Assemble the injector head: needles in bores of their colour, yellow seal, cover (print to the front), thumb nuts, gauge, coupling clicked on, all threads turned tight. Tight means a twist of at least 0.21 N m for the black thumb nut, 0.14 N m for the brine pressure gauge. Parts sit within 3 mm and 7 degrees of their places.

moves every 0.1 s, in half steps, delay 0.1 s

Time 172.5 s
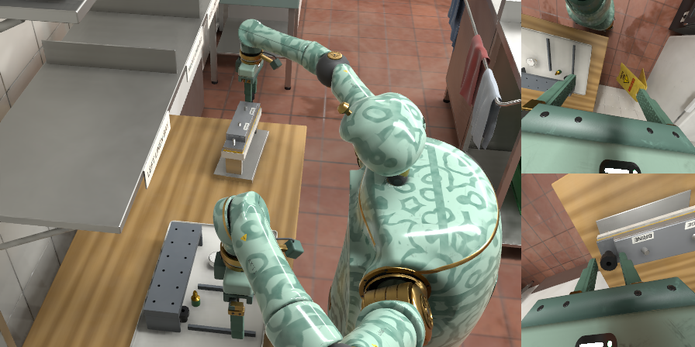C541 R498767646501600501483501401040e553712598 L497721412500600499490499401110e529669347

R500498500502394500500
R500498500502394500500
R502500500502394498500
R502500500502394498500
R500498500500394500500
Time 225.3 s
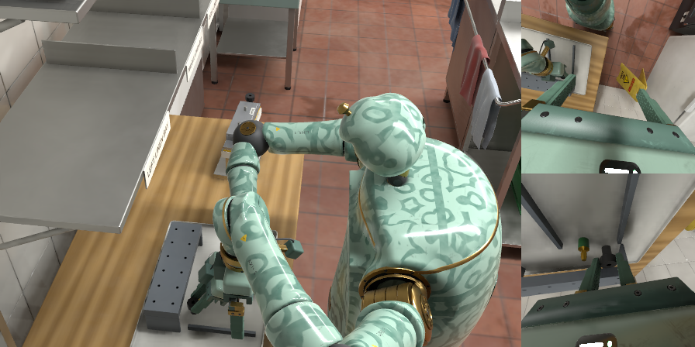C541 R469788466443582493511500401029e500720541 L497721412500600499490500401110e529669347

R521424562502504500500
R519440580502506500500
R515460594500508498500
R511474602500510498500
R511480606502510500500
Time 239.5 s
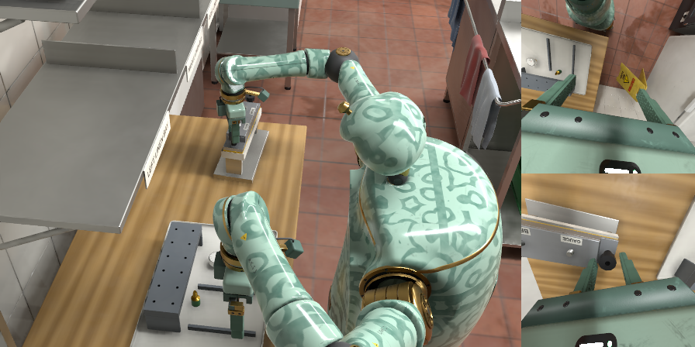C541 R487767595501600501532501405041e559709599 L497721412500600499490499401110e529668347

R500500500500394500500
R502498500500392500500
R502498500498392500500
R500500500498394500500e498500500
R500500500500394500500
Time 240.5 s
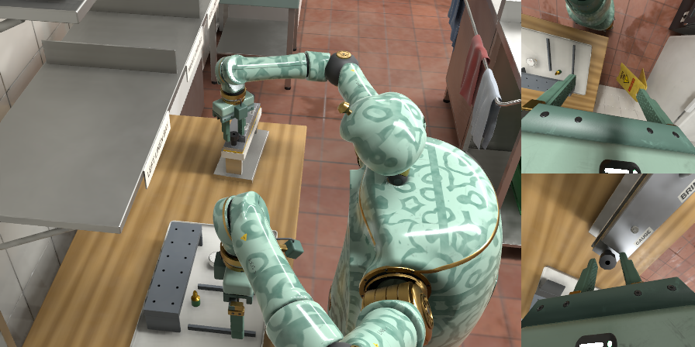C541 R487767595502600501564498577041e559713599 L497721412500600499490499401110e529668347

R502500500500394500500e500500500
R502498500500394500500
R500498500500396500500
R500500500500414500500
R500500500498436500500
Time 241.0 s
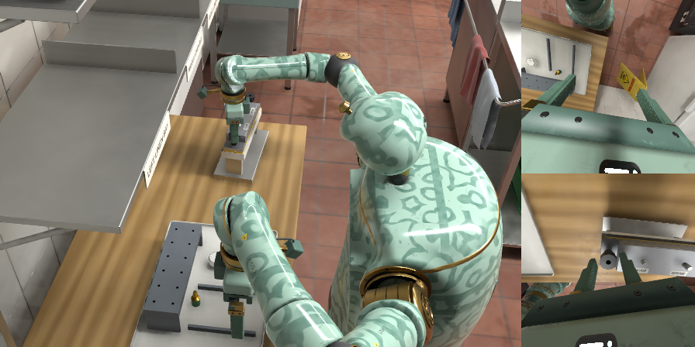C541 R487767595502600502471499596041e559713599 L497721412500600499490499401110e529668347

R502498500498464500500
hold
hold
R500500500
R500500500500500500475
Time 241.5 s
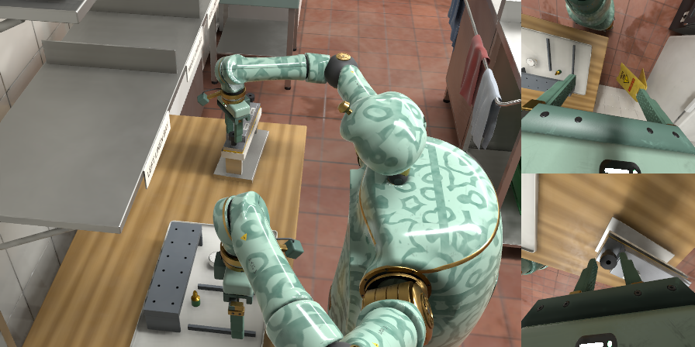C541 R487767595502600501451500587041e559714599 L497721412500600499490499401110e529668347

hold
hold
hold
R500500498500504500500
R500500498500526500500
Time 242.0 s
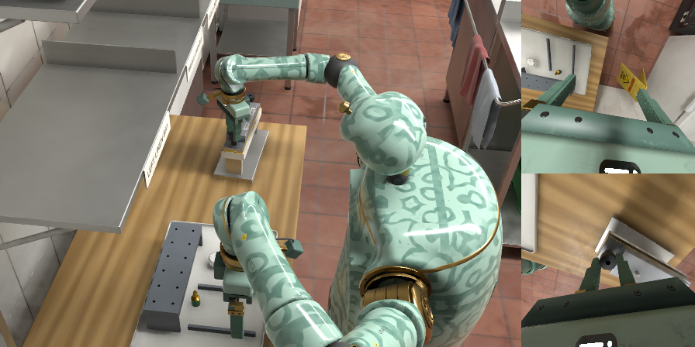C541 R487767595502600501451500587028e559714599 L497721412500600499490499401110e529668347

R502500498500552500500
R502500498502578500500
R500500498502596500500e504490502
R500500498502604500500
R500500498500606500500
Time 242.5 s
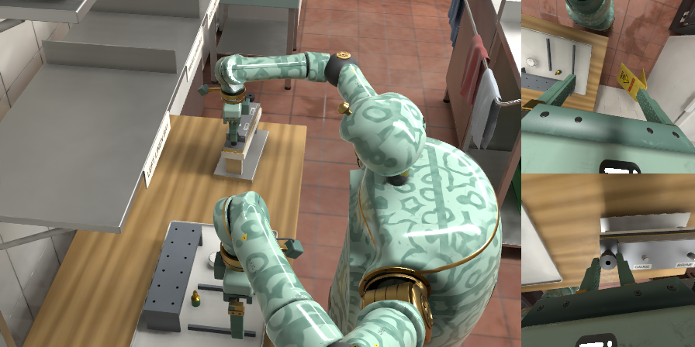C541 R487767595501600501514499599028e559713599 L498721412500600499490499401110e529668347

R500500498500608500500
R502500498502608500500
R502500498502606500500
R502500498500606498500
R502500498500606498500
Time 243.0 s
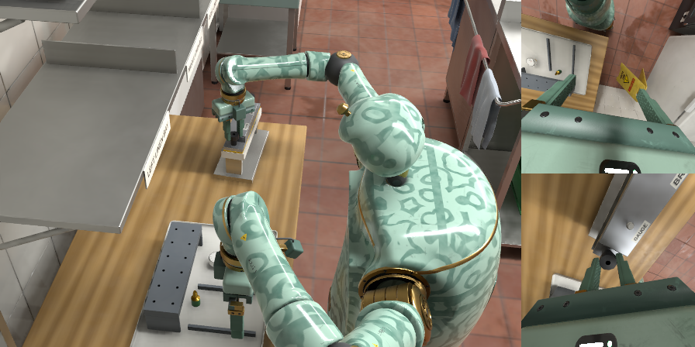C541 R487767595501600501591499541028e559712599 L497721412500600499490499401110e529669347

R502500498500606498500e500488500
R502500498500608498500
R502500498500608498500
R502500498500606498500
R502500498500606500500
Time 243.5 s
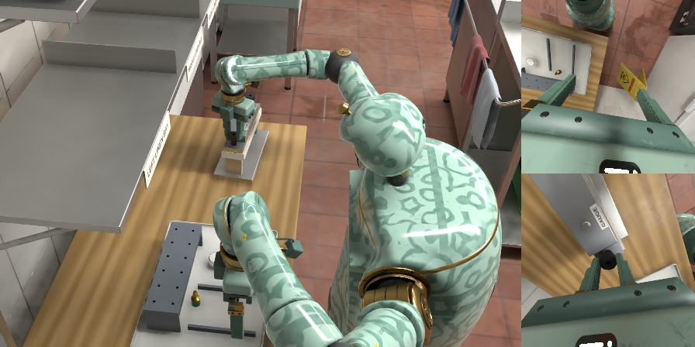C541 R486767595501600502583500444028e559710599 L497721412500600499490499401110e529668347

R502500498498606500500
R502500498498606500500
R502500498500608500500
R502500498498608500500
R502500498498606500500e498492500
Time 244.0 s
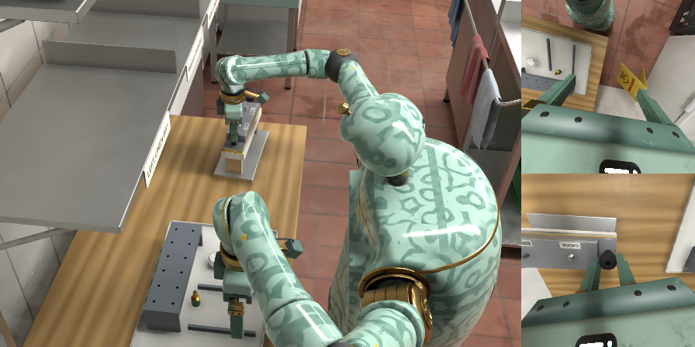C541 R486768595501600502487502401028e559710599 L497721412500600499490499401110e529668347

R502500498500606500500
R502500498500606500500
R502500496498606500500
R502500496498608500500
R502500496498608500500e498490500
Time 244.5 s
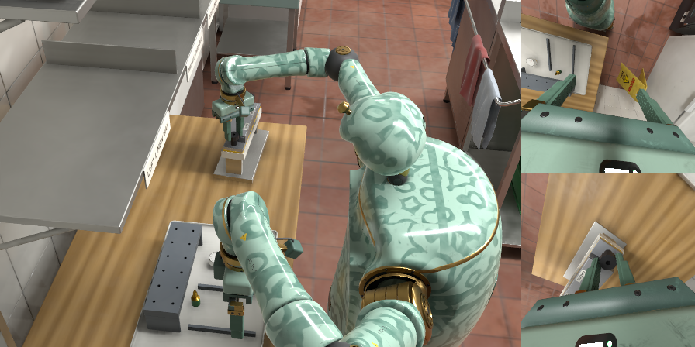C541 R486768595501600502414502450028e559708599 L497721412500600499490499401110e529668347

R502500496498606500500 Le498506498
R502500496500602500500e498494502
R502500496500586500500
R502500496498564500500
R502500496498536500500
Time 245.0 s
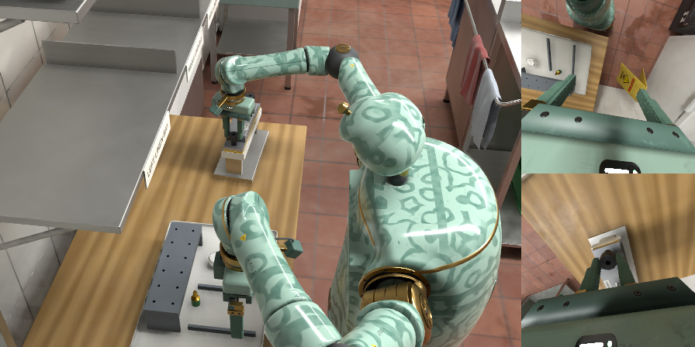C541 R487768595501600502409500541028e559706599 L497721412500600499490499401110e529669347

R502500496498512500512
hold
R500500498500494500500
R500500500500474500500
R500498500500450500500
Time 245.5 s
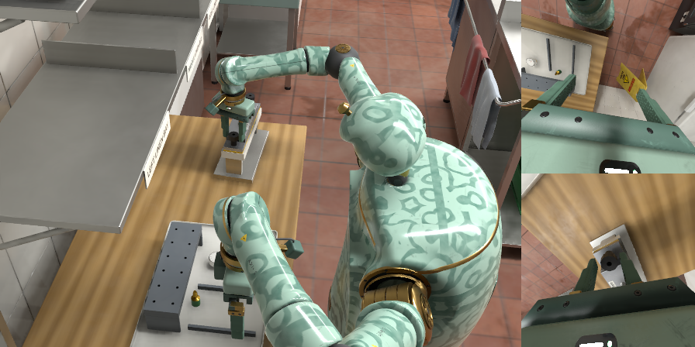C541 R487768595501600501409501542040e559707599 L497721412500600499490499401110e529669347

R500498500500424500500
R500500500500404500500
R502500502500396500500
R502500502500394500500e502498502
R502498500498394500500
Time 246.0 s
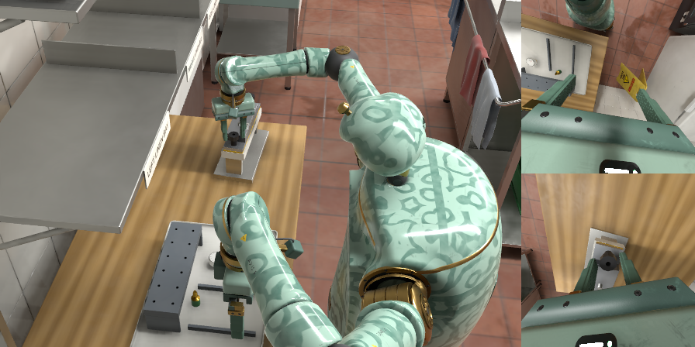C541 R487768595501600501407502463040e559708599 L497721412500600499490499401110e529669347

R500498498498392500500
R500500500500392500500
R500500500500394502500
R502498500500394502500
R502498500500394500500
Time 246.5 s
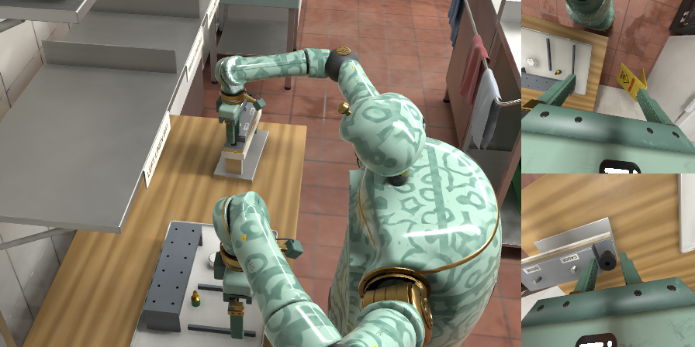C541 R487768595501600501482501402040e559709599 L497721412500600499490499401110e529669347

R500500500500394500500
R500500500500394500500
R502498500500394500500
R502498500500394500500e498500500
R500500500500394500500
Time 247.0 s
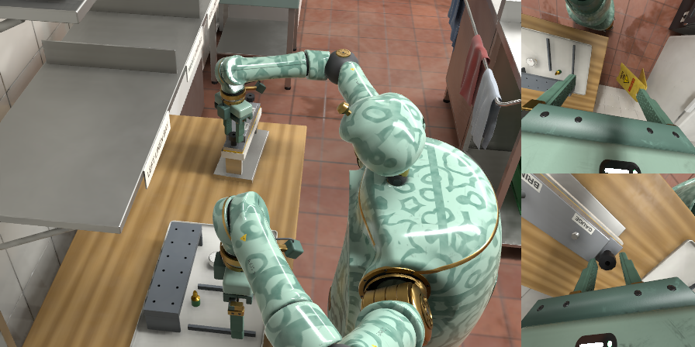C541 R487768595501600501574500432040e559711599 L497721412500600499490499401110e529669347

R500500500500394500500
R500500500500394500500
R500498500500394502500
R502498500500392502500
R502498500500394500500e498500500
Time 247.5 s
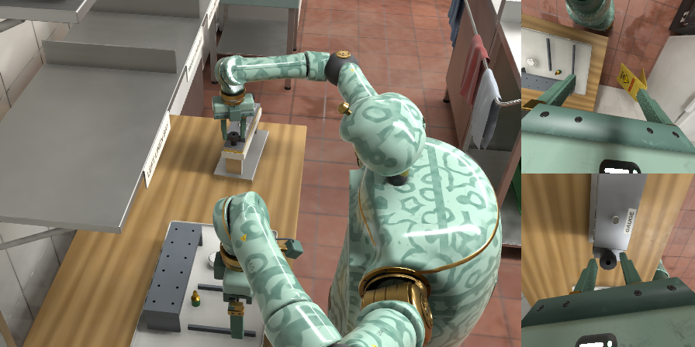C541 R487768595501600501596499527040e559712599 L497721412500600499490499401110e529669347

R500500500500394500500
R500500498500394500500
R502500500500394500500
R500498500498394500500
R500498500500394500500
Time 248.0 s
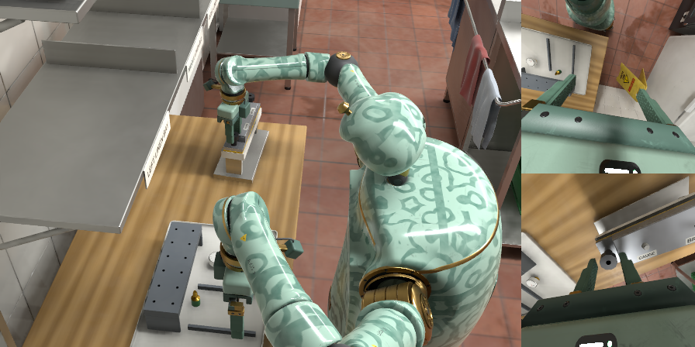C541 R487768595501600501519499598040e559713599 L497721412500600499490499401110e529669347

R500498500500396500500e500500500
R502500500500414500500
R502500500500436500500
R502500500500464500500
R500498500
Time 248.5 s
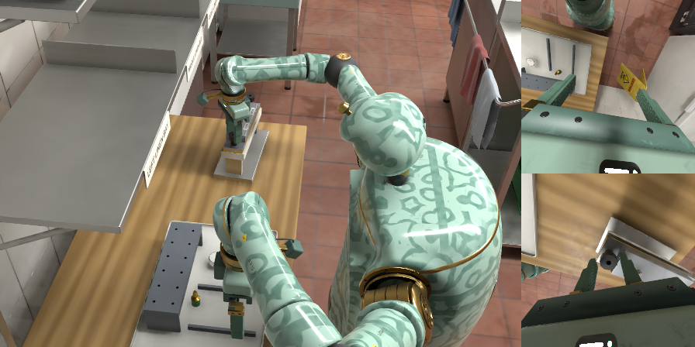C541 R487768595502600502453499588040e559713599 L497721412500600499490499401110e529669347

hold
hold
R500500500500500500476
hold
hold
hold
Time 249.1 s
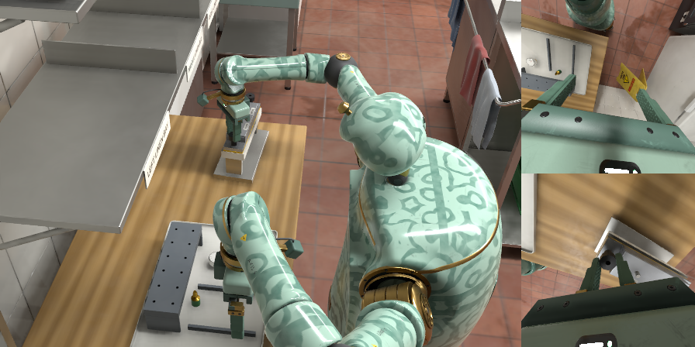C541 R487768595501600502451499587027e559713599 L497721412500600499490499401110e529669347

R502498498500514500500
R502498498500538500500
R502500498500564500500
R502500498500588500500
R502500498500602500500
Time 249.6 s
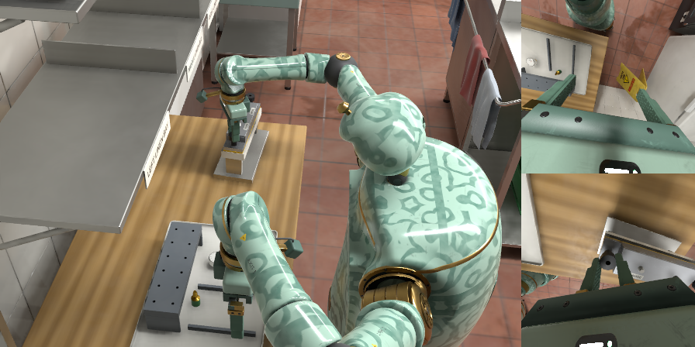C541 R487768595501600501484499599027e559713599 L497721412500600499490499401110e529669347

R502500498500608500500e500492500
R502500498500608500500
R502500498500608500500
R502500498500606500500
R502500498500606500500
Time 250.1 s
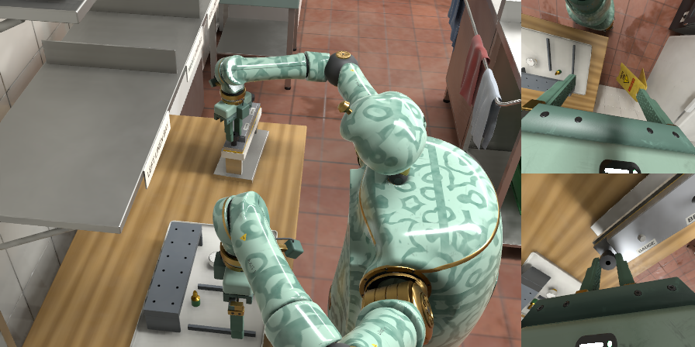C541 R487768595501600501575498566027e559712599 L497721412500600499490499401110e528669347

R502500498500608500500
R502500498500608500500e502490502
R502500498500608500500
R502500498500608498500
R502500498500608498500
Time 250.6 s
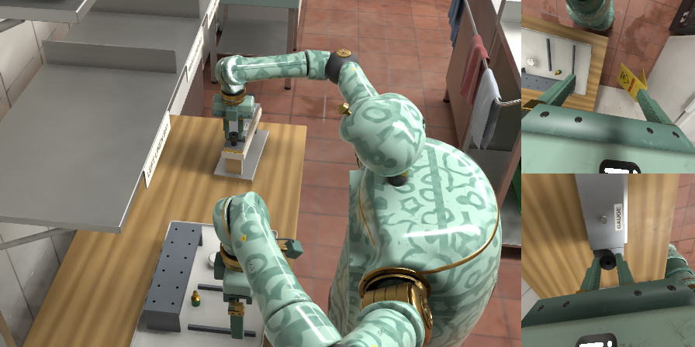C541 R487768595501600501596499472027e559711599 L497721412500600499490500401110e529669347

R502500498500606498500
R502500498500606498500
R502500498500606498500
R502500498500608500500
R502500498500608500500e498492500
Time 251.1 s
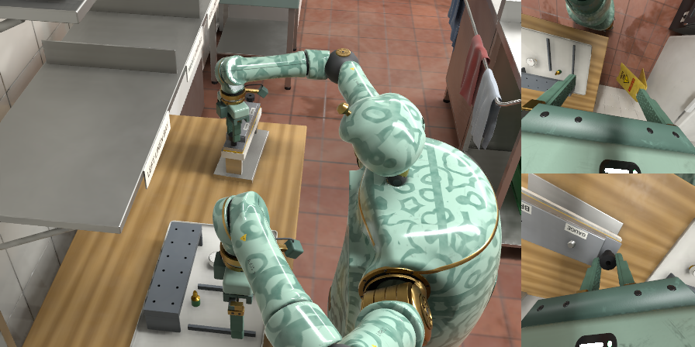C541 R486768595501600501527501404027e559710599 L497721412500600499490499401110e529669347

R502500498500606498500
R502500498500606498500
R502500498500606498500
R502500498500606498500
R502500498500606498500
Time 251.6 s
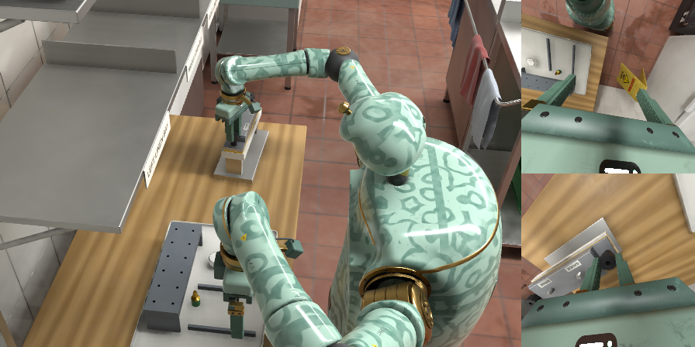C541 R487768595501600501440502420027e559709599 L497721412500600499490499401110e528669347

R502500496500608498500e498490500
R502500496500608498500
R502500496500606498500
R502500496500594498500
R502500496500576498500
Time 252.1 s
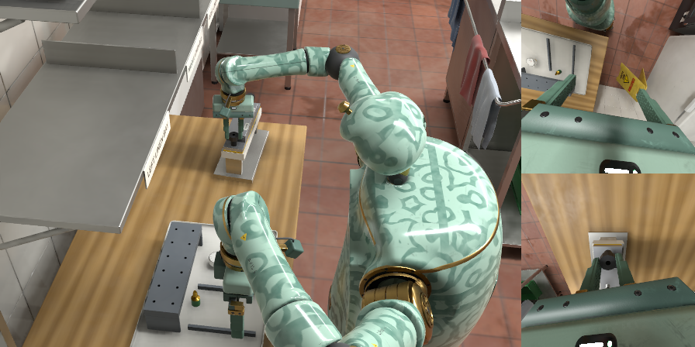C541 R487768595501600501401501517027e559707599 L497721412500600499490499401110e528669347

R502500496498550500500
R502500496498522500500
R502500496500506498513
hold
R502500496498498500500
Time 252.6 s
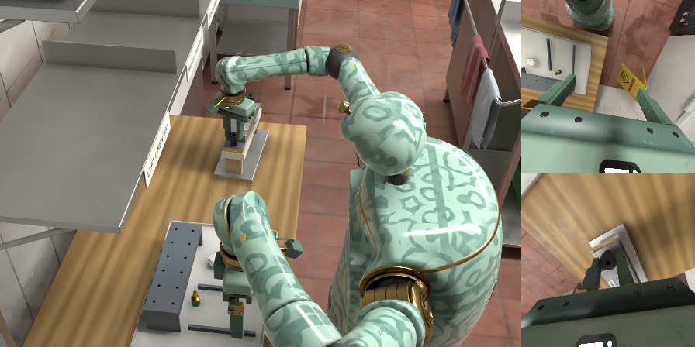C541 R487768595501600502412500547040e558707599 L497721412500600499490499401110e528669347

R500500500
R500500502500486500500
R500498500500462500500
R500498498500436500500
R502498500500412500500e500498500
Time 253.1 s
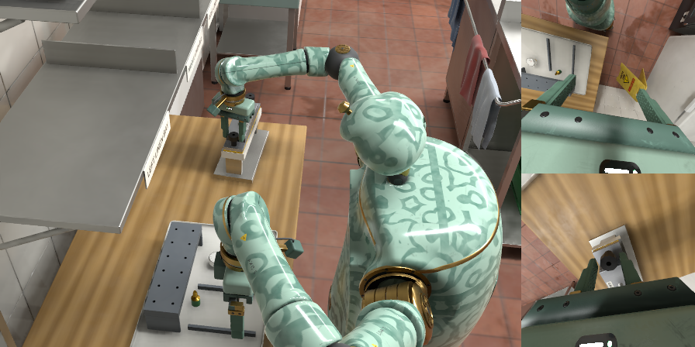C541 R487768595501600501406501534040e559707599 L497721412500600499490499401110e529669347

R502500500500398500500
R500500500500394500500
R500500500500394500500
R500498500498394500500
R502498500498394500500
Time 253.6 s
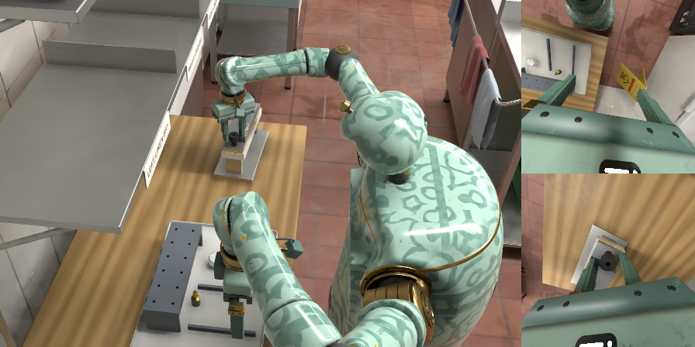C541 R487768595502600501422502437040e558708599 L497721412500600499490499401110e528668347

R502498500500394502500
R500500500500394502500
R500500500500394500500
R500500500500394500500e500496502
R502498500500394500500
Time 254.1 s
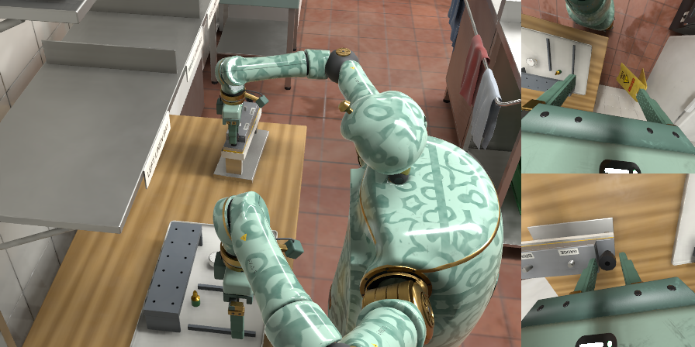C541 R487768595501600501512501401040e559709599 L497721412500600499490499401110e528669347

R502496500500394500500
R502498500500392500500
R500500500500394500500
R500500500500394500500
R500500500500394500500
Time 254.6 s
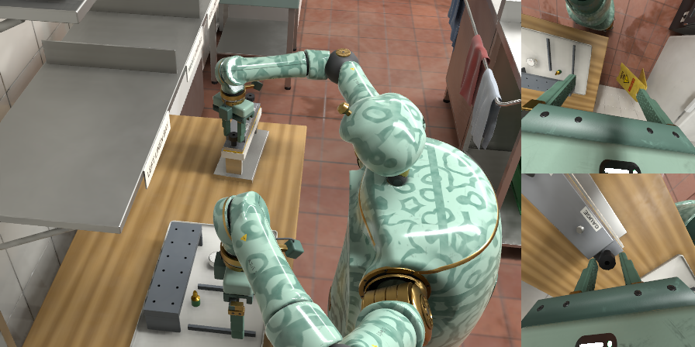C541 R487768595502600501590499457040e559711599 L497721412500600499490499401110e529669347

R502500500500394502500
R502498500500394502500
R500498500500394500500
R500500500500394500500e498498500
R500500500500392500500
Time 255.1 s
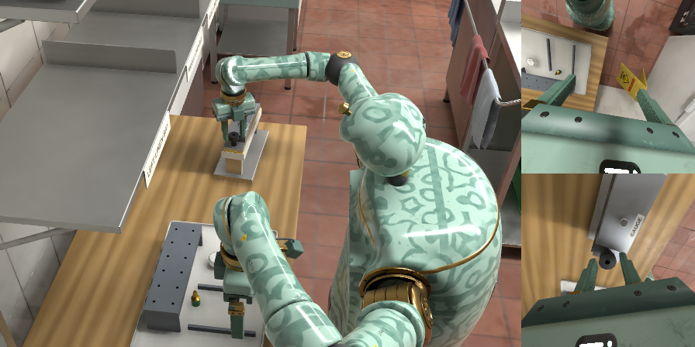C541 R487768595501600501589498545040e559712599 L498721412500600499490499401110e529669347

R502498500500392500500
R502500500500394500500
R500500500498394500500
R500498500498394500500
R500498500500404500500
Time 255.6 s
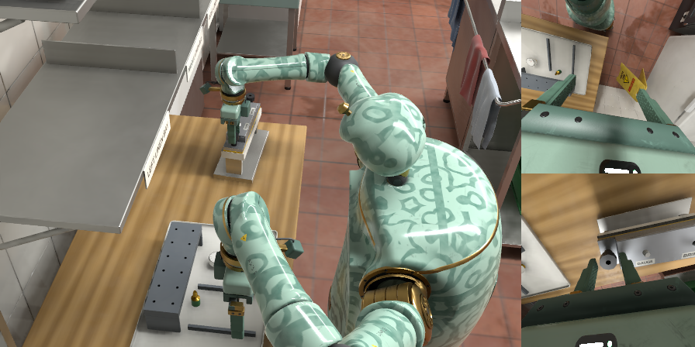C541 R487768595501600501509499600040e559713599 L497721412500600499490499401110e529669347

R502500500500424500500
R500500500500450502500
R500500500500478500500
R500498500500496500500
hold
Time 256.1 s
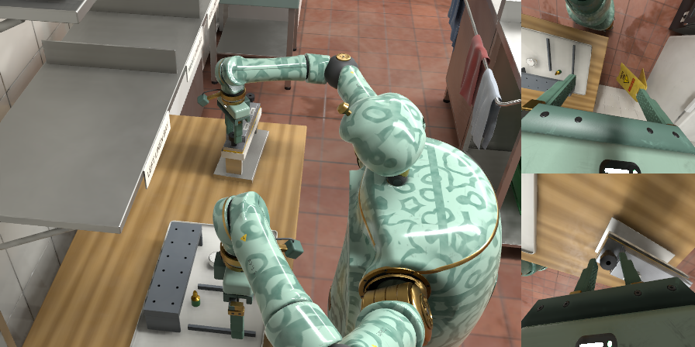C541 R487768595502600501451500587040e559714599 L497721412500600499490499401110e529669347

hold
R502500500500500500476
hold
hold
hold
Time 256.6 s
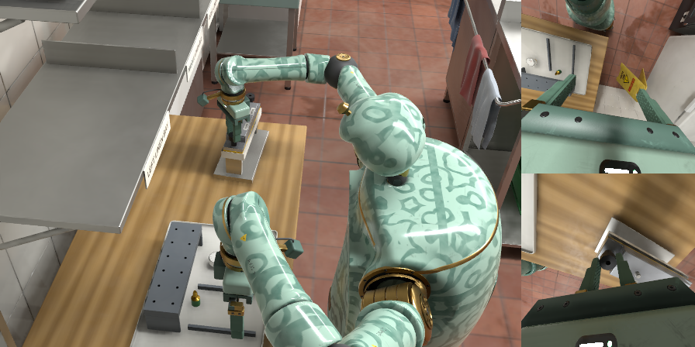C541 R487768595501600501451500587028e559714599 L497721412500600499490499401110e529669347

R502500498500514500500
R502500498500538500500e498494500
R502500498500564500500
R502500498500588500500
R502500498500602500500
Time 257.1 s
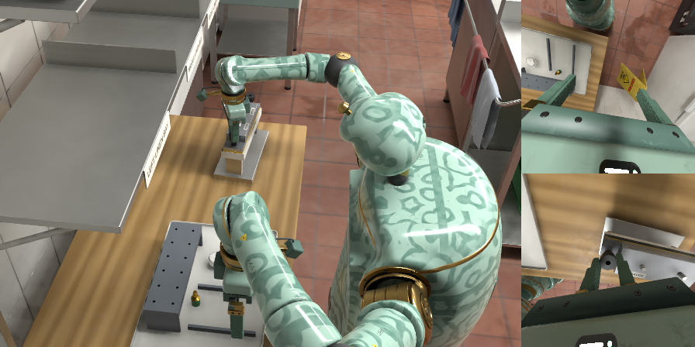C541 R487768595501600501484499599028e559713599 L497721412500600499490499401110e529669347

R502500498500608500500
R502500498500608500500
R502500498500606500500e498492500
R502500498500608500500
R502500498500608498500
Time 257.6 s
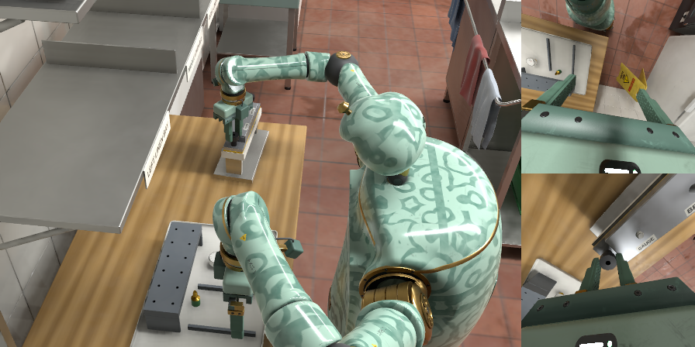C541 R487768595501600501575499566028e559712599 L497721412500600499490499401110e529669347

R502500498500606498500
R502500498500606500500
R502500498500606498500
R502500498500608498500e496492500
R502500498500608500500
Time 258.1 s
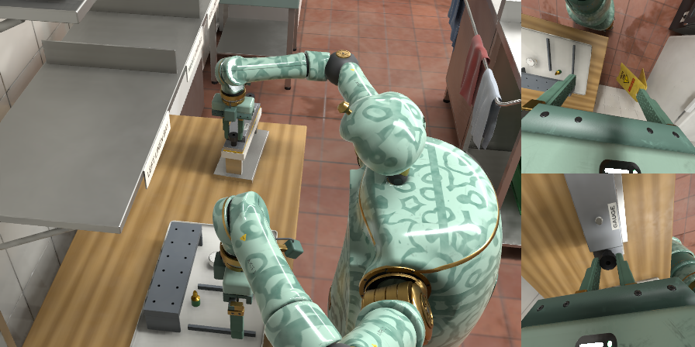C541 R487768595501600501592500462028e559711599 L497721412500600499490499401110e528669347

R502500498500606498500
R502500498500606498500
R502500498500606500500
R502500498500606500500
R502500498500606500500e498492500
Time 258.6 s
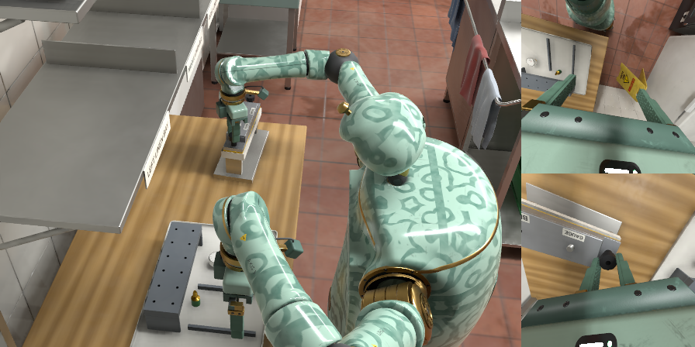C541 R486768595501600501527501404028e559710599 L497721412500600499490499401110e529669347

R502500498500606500500
R502500498500606500500
R502500498500608500500
R502500498500608500500
R502500498500606500500e498490500
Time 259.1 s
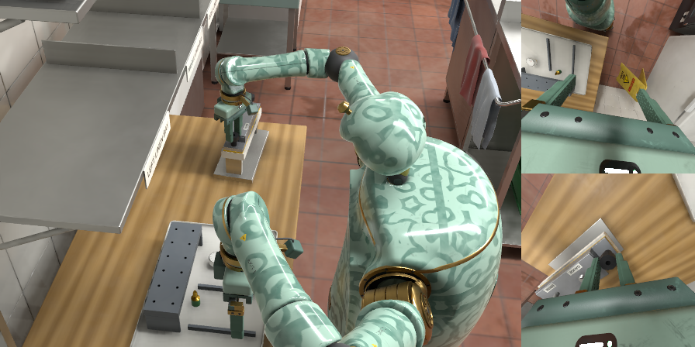C541 R487768595501600501425502434028e559709599 L497721412500600499490499401110e528669347

R502500496500606500500
R502500496500606498500
R502500496498606498500
R502500500500596500500
R502500500500576500500
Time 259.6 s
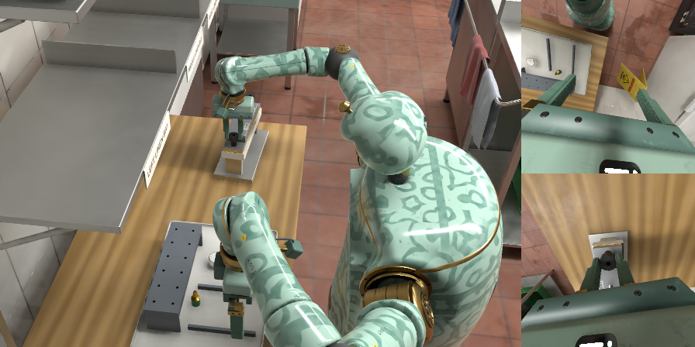C541 R487768595501600501401501517027e559707599 L497721412500600499490499401110e528668347

R502500500500550500500
R502500498500522500500
R502500498500504500513
hold
hold
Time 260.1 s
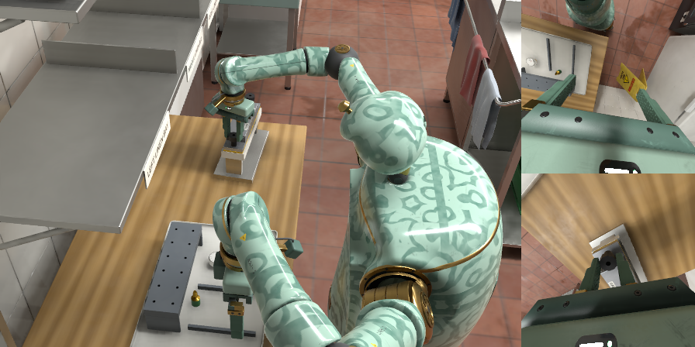C541 R487768595501600501411501546040e559707599 L497721412500600499490499401110e528668347

R502500500500500500500
R500500500500488500500
R500500500500464500500
R500498500500438500500
R500498500500416500500
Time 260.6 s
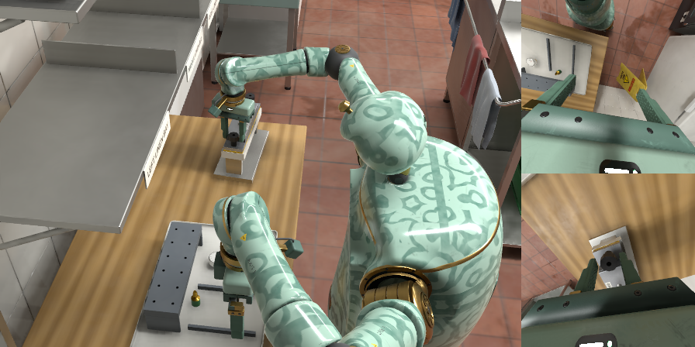C541 R487768595501600501404501529040e559707599 L497721412500600499490499401110e528668347

R502500500500404500500e500500502
R502500500500400500500
R500498500498400500500
R500498500498400500500
R500498500500398502500
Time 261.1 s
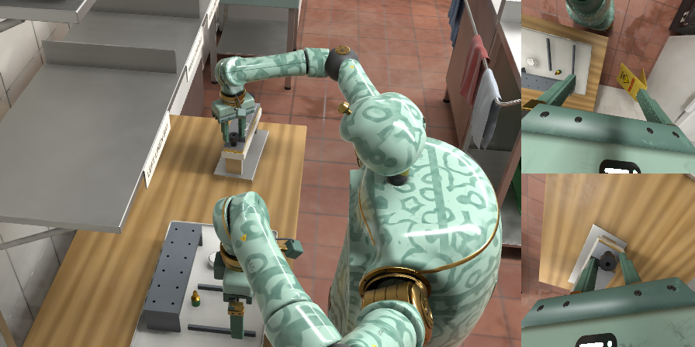C541 R487768595502600501419502442040e559708599 L497721412500600499490499401110e529669347

R502500500500398502500
R502500500500400500500
R500498500500400500500e496500500
R500498500500398500500
R500498500500398500500
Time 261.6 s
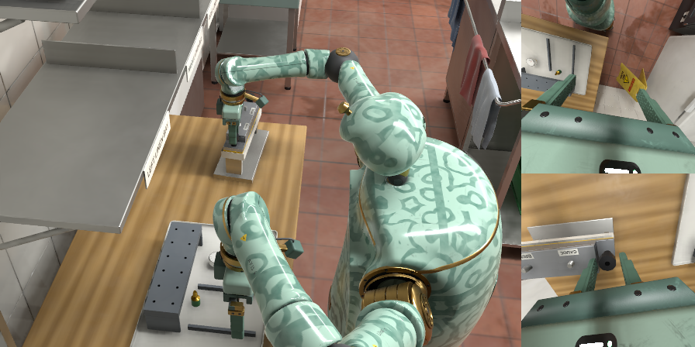C541 R487768595501600501511501401040e559710599 L497721412500600499490499401110e529669347

R502500500500400500500
R502500500500400500500
R502500500500398500500
R500498500500398502500e498500500
R500498500500410502500
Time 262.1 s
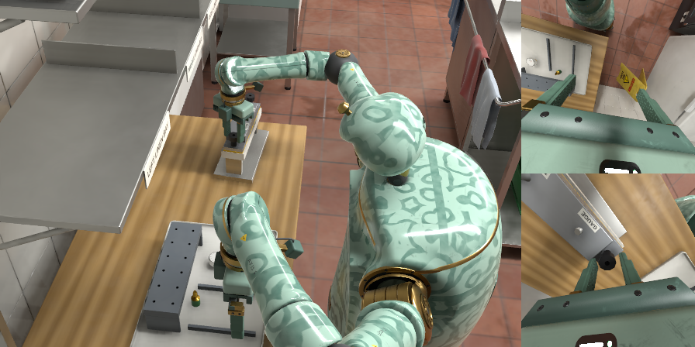C541 R487768595502600501583499444040e559711599 L497721412500600499490499401110e529669347

R502498500500428500500
R502500500500454500500
R500500500500480500500
hold
hold
